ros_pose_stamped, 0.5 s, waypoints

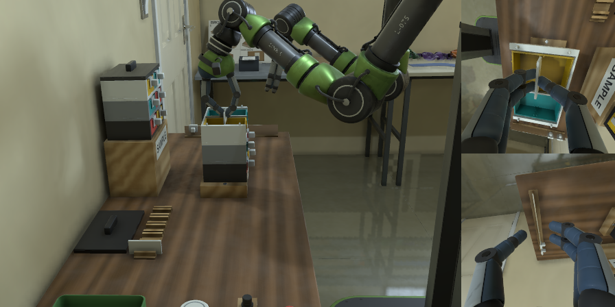R 406 -427 176, 24 0 -97, 3 100 1, 35, tips 0 -27 146, 12 25 147, -12 25 147. L 532 -13 208, -14 8 -99, 99 0 -14, 0, tips 0 6 143, 12 -8 146, -12 -8 146. Base. Camera 440 1188 542, 6 -94 -35, -100 -6 -3
right_pose: {position: {x: 0.4056, y: -0.4268, z: 0.1765}, orientation: {x: 0.013, y: 0.992, z: 0.003, w: 0.123}}
right_gripper: {position: 0.0352}
right_thumb: {thumb_x: 0.0000, thumb_y: -0.0269, thumb_z: 0.1455}
right_index: {index_x: 0.0115, index_y: 0.0254, index_z: 0.1467}
right_middle: {middle_x: -0.0115, middle_y: 0.0255, middle_z: 0.1465}
left_pose: {position: {x: 0.5322, y: -0.0126, z: 0.2082}, orientation: {x: -0.705, y: -0.704, z: 0.024, w: 0.077}}
left_gripper: {position: 0.0000}
left_thumb: {thumb_x: 0.0000, thumb_y: 0.0060, thumb_z: 0.1434}
left_index: {index_x: 0.0115, index_y: -0.0084, index_z: 0.1460}
left_middle: {middle_x: -0.0115, middle_y: -0.0080, middle_z: 0.1463}
base: {forward: 0.0000, left: 0.0000, turn_left: 0.000}

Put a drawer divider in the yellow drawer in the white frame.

right_pose: {position: {x: 0.4056, y: -0.4266, z: 0.1765}, orientation: {x: 0.013, y: 0.992, z: 0.002, w: 0.123}}
right_gripper: {position: 0.0355}
right_thumb: {thumb_x: 0.0000, thumb_y: -0.0272, thumb_z: 0.1456}
right_index: {index_x: 0.0115, index_y: 0.0256, index_z: 0.1463}
right_middle: {middle_x: -0.0115, middle_y: 0.0258, middle_z: 0.1466}
left_pose: {position: {x: 0.5347, y: -0.0096, z: 0.2031}, orientation: {x: -0.708, y: -0.703, z: 0.051, w: 0.049}}
left_gripper: {position: 0.0004}
left_thumb: {thumb_x: 0.0000, thumb_y: -0.0190, thumb_z: 0.1284}
left_index: {index_x: 0.0115, index_y: 0.0176, index_z: 0.1310}
left_middle: {middle_x: -0.0115, middle_y: 0.0181, middle_z: 0.1313}
base: {forward: 0.0000, left: -0.0001, turn_left: 0.000}
